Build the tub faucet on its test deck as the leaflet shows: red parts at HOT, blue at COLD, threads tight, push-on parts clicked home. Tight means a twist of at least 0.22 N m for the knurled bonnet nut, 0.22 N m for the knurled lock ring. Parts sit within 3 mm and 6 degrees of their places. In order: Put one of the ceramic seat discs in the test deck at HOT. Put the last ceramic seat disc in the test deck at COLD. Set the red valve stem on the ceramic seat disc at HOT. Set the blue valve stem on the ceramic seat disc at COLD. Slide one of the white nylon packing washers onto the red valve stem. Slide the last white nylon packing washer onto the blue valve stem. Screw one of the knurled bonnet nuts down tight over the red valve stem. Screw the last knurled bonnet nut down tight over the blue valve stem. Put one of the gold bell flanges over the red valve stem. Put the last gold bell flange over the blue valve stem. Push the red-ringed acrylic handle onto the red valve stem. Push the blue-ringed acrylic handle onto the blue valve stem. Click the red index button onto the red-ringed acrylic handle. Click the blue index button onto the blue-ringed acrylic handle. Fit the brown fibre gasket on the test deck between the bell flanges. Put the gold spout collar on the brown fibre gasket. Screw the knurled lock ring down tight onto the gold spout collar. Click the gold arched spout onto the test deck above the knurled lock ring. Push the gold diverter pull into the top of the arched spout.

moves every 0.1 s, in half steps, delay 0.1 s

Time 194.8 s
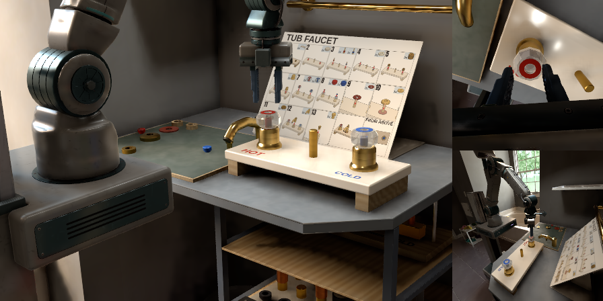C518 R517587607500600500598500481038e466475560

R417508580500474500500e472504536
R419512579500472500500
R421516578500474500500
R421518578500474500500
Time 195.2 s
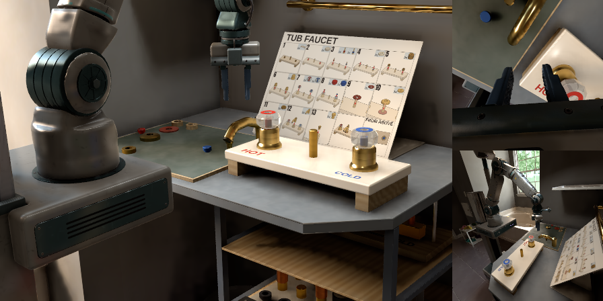C518 R500590624500600500600500500038e461476568

R421522578502474501500
R421526578502474501500
R423528577500474500500
R421530575500474500500
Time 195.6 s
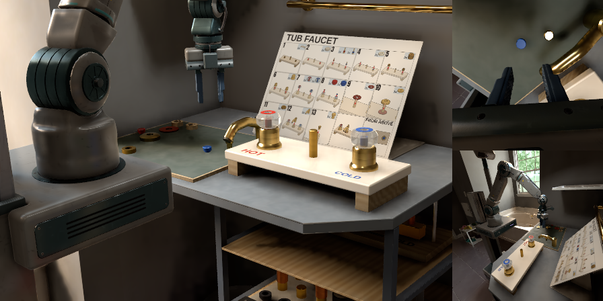C518 R485595640500600500598500518038e457481577

R421530575500474500500
R423530577502474501500
R424532575502474501500
R424532575500474500500
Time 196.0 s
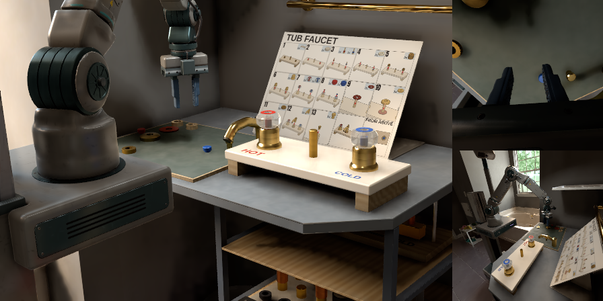C518 R469601655500600500593500536038e453488588

R423530577500474500500
R423530577500474500500
R423532577502474501500
R424532575503474500500
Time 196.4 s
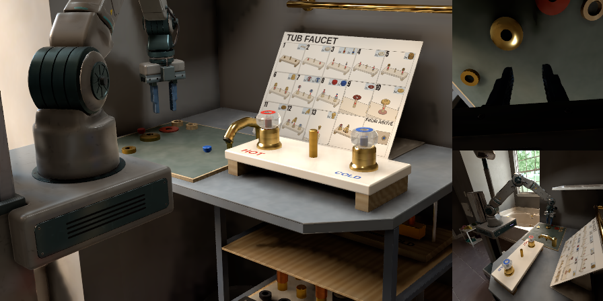C518 R453607671500600499585501553038e448499599

R425530574503476500500
R430528567502478501500
R449530549500484500500
R471530531500490500500
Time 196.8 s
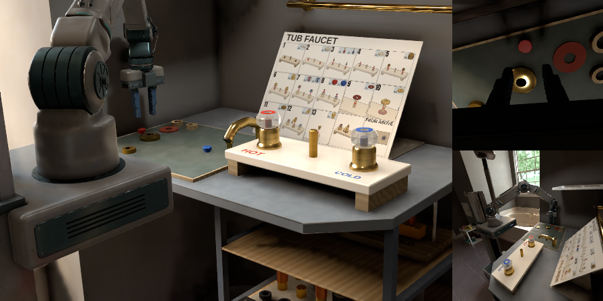C518 R439614685500600499576501565038e442511608

R487518513
R498506503
hold
hold
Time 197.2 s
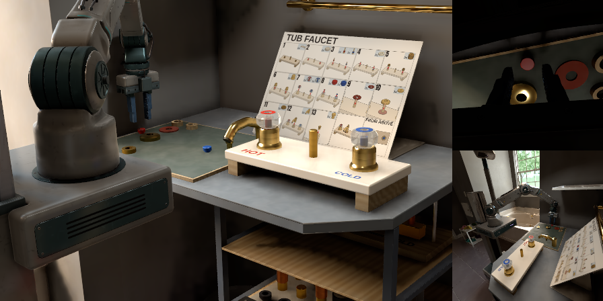C518 R438616686500600499575500567038e441514610

R500518500
R500534500
R500540500
R500530500
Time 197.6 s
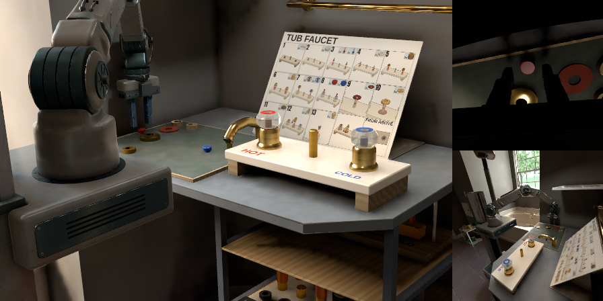C518 R438621686500600500575501566038e441517611

R501518498
hold
hold
R500498500500498500462
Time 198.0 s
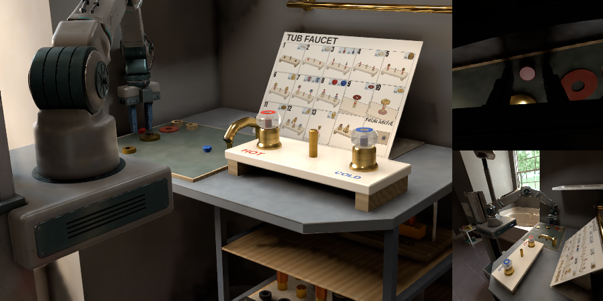C518 R438624686500600500575500566038e441519612

hold
R500500500
hold
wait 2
R507476491500504500500
